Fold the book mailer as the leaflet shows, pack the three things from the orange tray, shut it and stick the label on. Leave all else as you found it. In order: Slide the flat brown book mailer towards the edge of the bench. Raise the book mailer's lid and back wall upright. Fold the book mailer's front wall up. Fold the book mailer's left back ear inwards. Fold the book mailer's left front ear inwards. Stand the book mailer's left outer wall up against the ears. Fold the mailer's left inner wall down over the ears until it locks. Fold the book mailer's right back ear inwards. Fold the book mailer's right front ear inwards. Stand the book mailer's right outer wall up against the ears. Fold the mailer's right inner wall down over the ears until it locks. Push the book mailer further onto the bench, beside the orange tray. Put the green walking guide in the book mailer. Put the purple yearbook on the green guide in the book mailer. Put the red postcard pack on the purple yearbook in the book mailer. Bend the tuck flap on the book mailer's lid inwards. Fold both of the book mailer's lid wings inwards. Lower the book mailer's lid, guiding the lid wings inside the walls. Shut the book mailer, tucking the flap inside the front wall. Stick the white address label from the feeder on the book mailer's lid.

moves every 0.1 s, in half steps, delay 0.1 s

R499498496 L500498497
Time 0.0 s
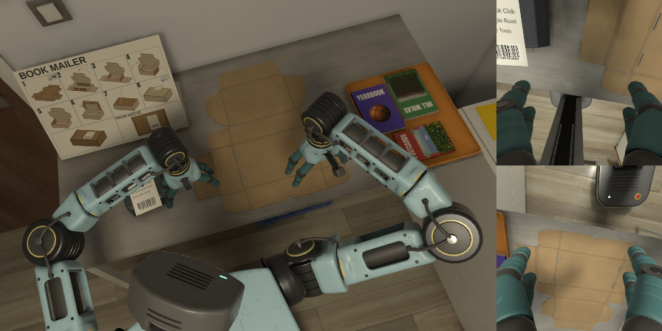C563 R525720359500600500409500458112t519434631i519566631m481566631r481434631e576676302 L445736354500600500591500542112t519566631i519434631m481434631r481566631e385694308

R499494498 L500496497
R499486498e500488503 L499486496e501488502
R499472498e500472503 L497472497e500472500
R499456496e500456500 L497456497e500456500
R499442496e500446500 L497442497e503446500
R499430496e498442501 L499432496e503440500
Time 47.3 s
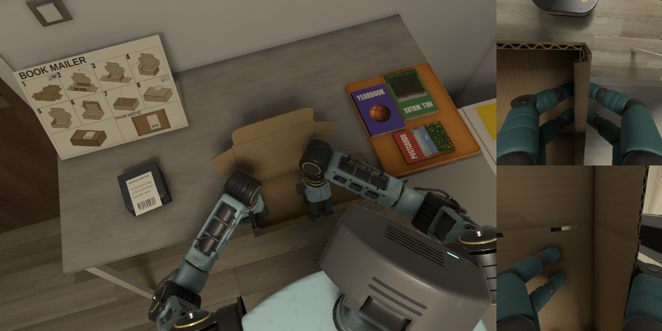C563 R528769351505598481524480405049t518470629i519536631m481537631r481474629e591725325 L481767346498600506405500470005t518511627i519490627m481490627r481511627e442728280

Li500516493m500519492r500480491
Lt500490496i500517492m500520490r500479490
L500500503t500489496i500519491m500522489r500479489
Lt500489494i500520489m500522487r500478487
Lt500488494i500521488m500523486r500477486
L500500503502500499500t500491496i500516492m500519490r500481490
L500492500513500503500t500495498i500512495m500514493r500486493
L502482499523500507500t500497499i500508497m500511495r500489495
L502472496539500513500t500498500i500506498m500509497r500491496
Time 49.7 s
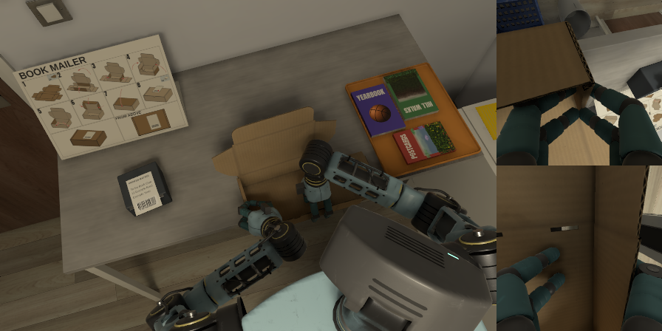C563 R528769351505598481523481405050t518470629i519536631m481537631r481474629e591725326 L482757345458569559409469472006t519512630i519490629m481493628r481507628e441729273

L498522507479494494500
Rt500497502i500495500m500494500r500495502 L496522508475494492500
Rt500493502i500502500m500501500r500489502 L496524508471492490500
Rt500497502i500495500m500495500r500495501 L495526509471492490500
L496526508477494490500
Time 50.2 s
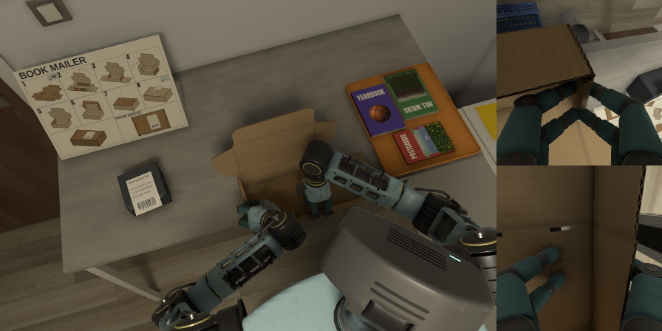C563 R528769350505598481523481405049t518469629i519535631m481535631r481473630e591725326 L482757345458576549410469471007t519513630i519490630m481494628r481507626e444730275

Rt500493502i500503500m500503500r500489501
Rt500498502i500497500m500496500r500496502
L498528507490500498500
Rt500493502i500504500m500503500r500490502
Rt500497502i500497500m500496500r500496501
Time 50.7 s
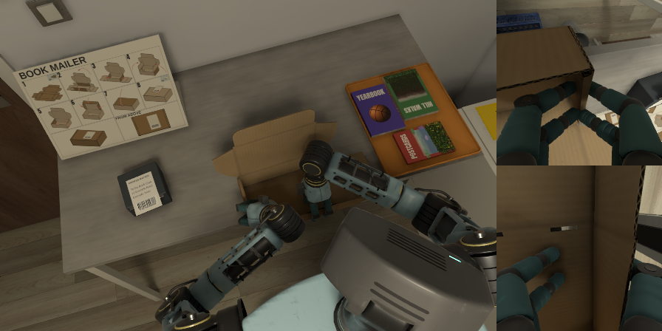C563 R528768351505598482524481405047t518470629i519533631m481534631r481473630e591725326 L482757345458580544410469471007t519512630i519489630m481494628r481506625e446730277

hold
Rt500492502i500503500m500503500r500489501 L497526505t500496499i500505498r500498502
Rt500498501i500496499m500496499r500496501 L497524505t500499500i500502500m500501500r500499501
L497520505495500497500t500501500i500499500m500499500r500501500
Rt500496502i500499500m500498500r500494501 L497516505496502498500t500503500i500497500m500497500r500503501
Rt500498502i500496500m500495500r500496501 L498510504499502498500t500505500i500494500m500495500r500505502
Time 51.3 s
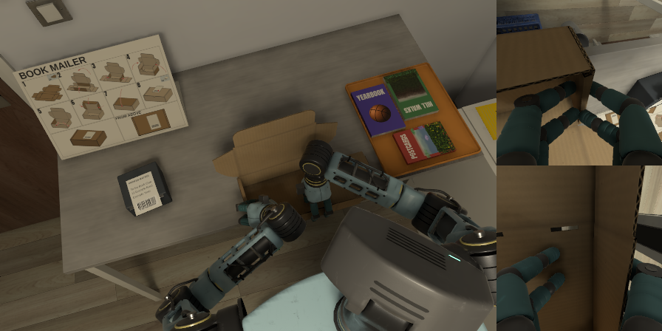C563 R528769351505598482524481405047t518470629i519533631m481534631r481473630e591725326 L482757345458580543410468471009t519514631i519489630m481493628r481508623e446730277

L498504504t500509500i500489501m500488502r500514506
L497498503498500494500t500507500m500488502r500520508
L494488505486496480500m500490502r500524508
L492476506475492463500m500494501r500507503
L492472509464490452500m500496501r500498501
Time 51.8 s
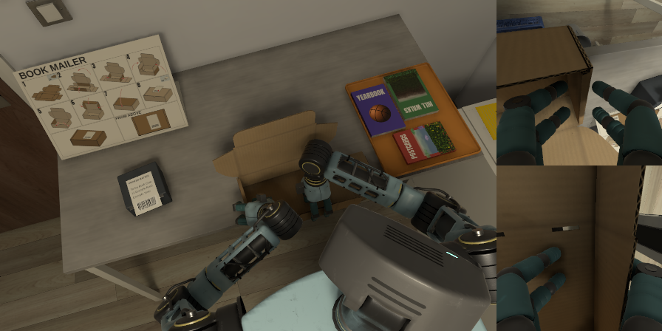C563 R528769351505598481524481405046t518471629i519534631m481535631r481474630e591725326 L482756345462583541408472472028t519523631i519478631m481480630r481528631e446730277

L490474510458492449500i500499500e510496522
L492478512453492448500e481476546
L488480510451494452500e457458558
L474480506457496463500e442452549
L459484500467498475500e440456528
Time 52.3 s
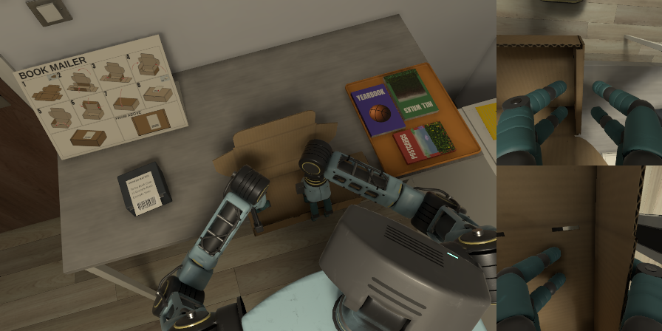C563 R528769351505598481524481405046t518471629i519534631m481535631r481474630e591725326 L480752346492599511404495471030t519523631i519477631m481477631r481523631e444728283

L463500496480498485500e448466509
L477520498e459474500
L492532499e469482497
L498534501e479488496
L498528501e486492496
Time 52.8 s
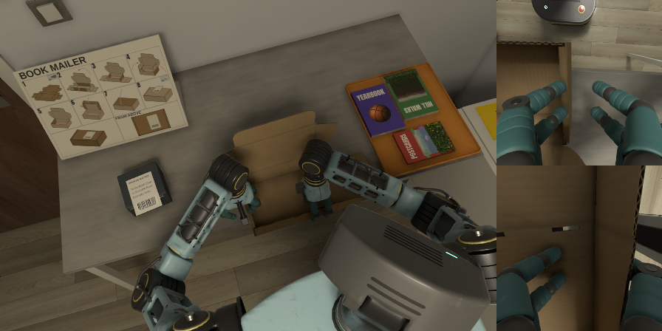C563 R528769351505598481524481405046t518471629i519534631m481535632r481474630e591725326 L476753346501600500404501471029t519523631i519478631m481478631r481523631e435721286

L497522500t500507501i500492501m500492501r500507500e493496498
L496500501t500510500i500486501m500486501r500510500e489488506
L500478503i500484501m500484501e485478520
L520468512500500503500i500485501m500485501e491472536
L540466521503500503500i500495500m500495500e502470550
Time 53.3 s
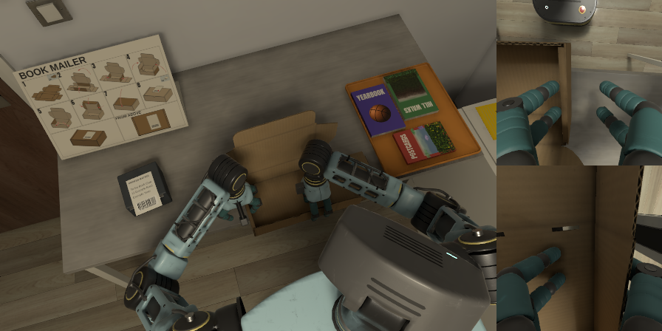C563 R528769351505598481523481405046t518471629i519533631m481535632r481474630e591725326 L475752346501600500404501470050t519532631i519466631m481466631r481531631e432718286

L564476531505500503500i500502500m500502500e515468560
L577488538505500503500e523464566
L582494541507500502500e528460570
L582502541507500502500i500502500m500502500e533460566
L567526535507500502500e532476546
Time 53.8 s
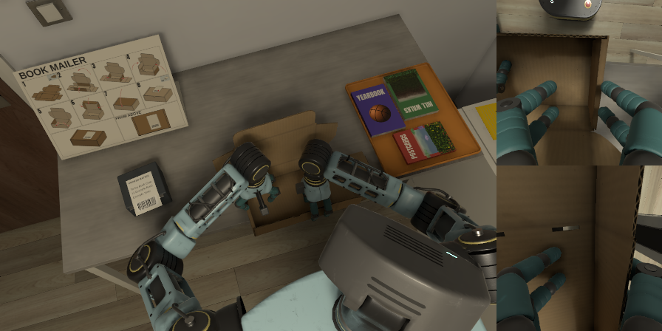C563 R528769351505598481524481405046t518471629i519533631m481535632r481474630e591725326 L488748352498600503404499470051t519533631i519466631m481466631r481533631e434712298

L548554528
L531582519
L516596513
L509590508
L504574505
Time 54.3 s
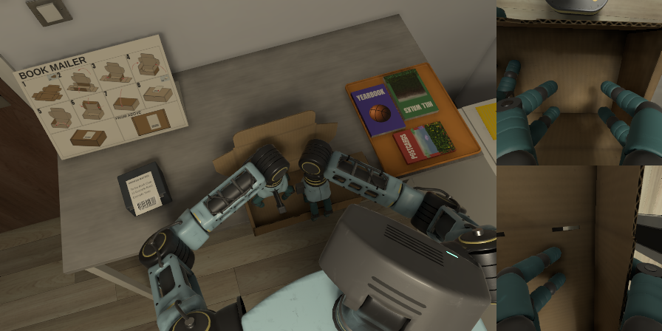C563 R528769351505598481524481405046t518471629i519533631m481535632r481474630e591725326 L497760356497600505405499470050t519533631i519467631m481467631r481533631e441710304

L503554503
L501540502
L501532502
L501526502
hold
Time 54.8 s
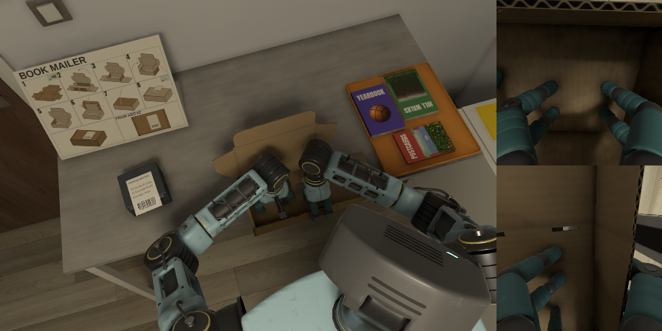C563 R528769351505598481524481405046t518471629i519533631m481535632r481474630e591725326 L497769357498600506404500470050t519533631i519467630m481467631r481533631e442713302

L500520500500500500500t500500501
Li500499501
hold
hold
R503494503e505490516 L498524501i500498502
R502462506e511472535 L498526501
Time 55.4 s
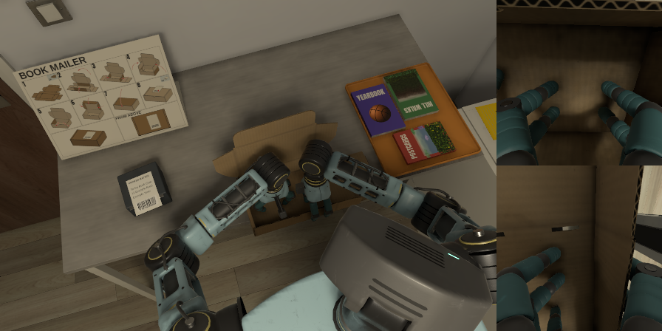C563 R528769351505598482524481405046t518471629i519533631m481535632r481474630e591725326 L497769357498600505404500470050t519533631i519468630m481467631r481533631e443713302

R499424511e514450558
R499394518497504503500t500495501i500504500m500503500r500493501e520434569 Lt499499501
R517402525505520506500t500493500i500508499m500506499r500491500e547432557 Li500497502
R538426531513538510500i500508499m500505499r500492500e580436535 Lt499498501
R561452533520552515500m500502499e611440513 Li500496502
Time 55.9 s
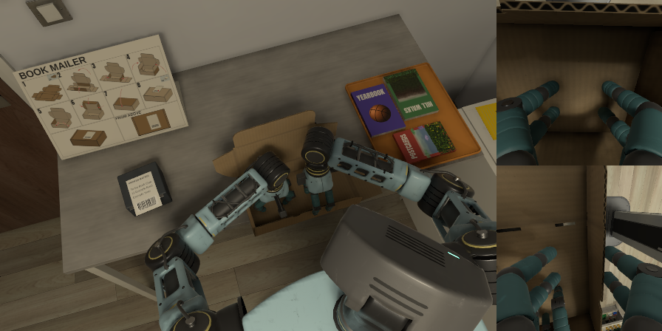C563 R528756353504598481521480404056t518464632i519537631m481539632r481466631e595716335 L497769357498600505404500470050t519534631i519469630m481467631r481533631e443713302

R572466535522562518500i500501500m500501500e622450489
R577474535525566521500i500499500m500499500 Lt499498501
R576480536524568520500i500498500 Li500495502
R566494547517570517500 Lt499497501
R556510560506572513500
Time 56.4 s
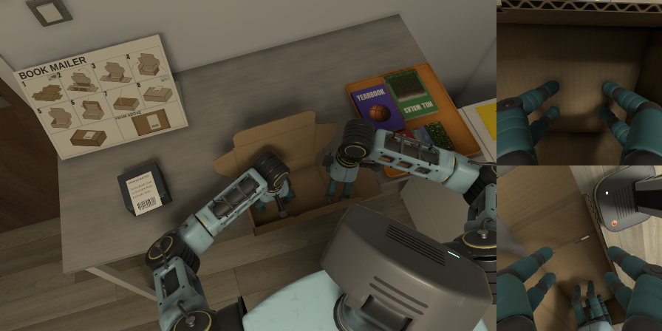C563 R541748360487599499482496402063t518461631i519540631m481540631r481461631e618706333 L497769357498600504405500470049t519534631i519469631m481467631r481533631e443713302

R545524572497572513500e529504472 L497528500i500494502
R540532578492574512500 Lt499497501
R540536581489574512500
R538536582489574512500 Lt499496501i500494502
R538536582489574512500 Li500493502
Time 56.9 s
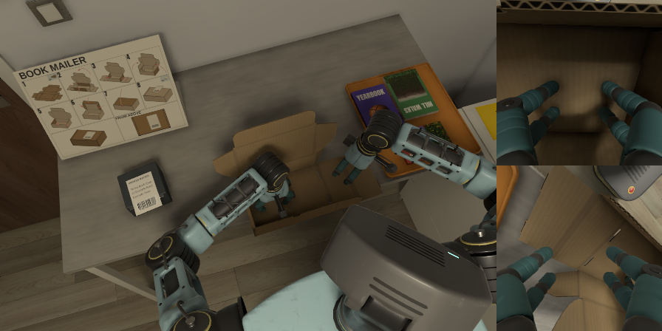C563 R551751373480598507437492423062t518461631i519539631m481539631r481461631e625706327 L497769357498600504405500470049t519534631i519468631m481467631r481533631e443714302

R537538583489574512500
R529536590489568512500
R517532597492560512500
R494524616497542513500 Li500493502
R470518628503524513500 Li500492502
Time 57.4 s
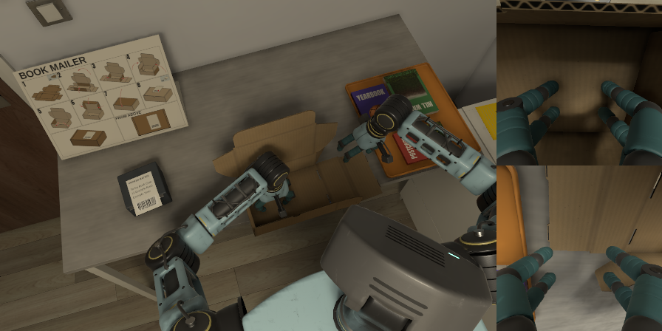C563 R558758390475596509409481462062t518461631i519539631m481539631r481461631e621709328 L497769357498600504405500470049t519533631i519468631m481467631r481533631e443714302

R448512627507510512500
R430510611509504511500
R406510568506502508500
R392510526503500507500 Li500491502
R410508478 Lt499496500
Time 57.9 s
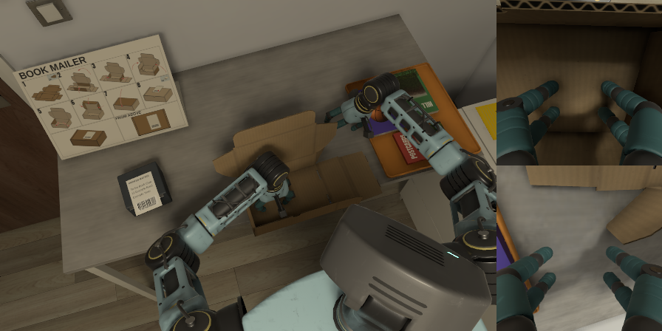C563 R549761413468594514408473472062t518461631i519539631m481539631r481461631e604709339 L497769357498600504405500470049t519533631i519468631m481467631r481533631e443714302

R446506449503500503500
R503504443506500501500
R552502450508502501500
R576502451512502498500
R580502443512502496500
